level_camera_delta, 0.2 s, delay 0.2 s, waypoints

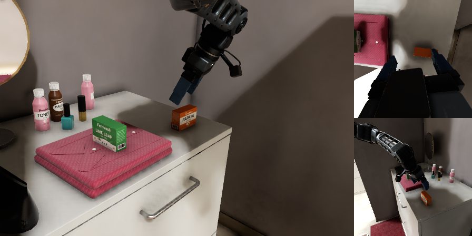R 32 241 759, -40 90 16, 37 1 93, 94. Camera 1139, 2 38 92, 100 -6 0

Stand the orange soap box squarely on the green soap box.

R524507524500531500500
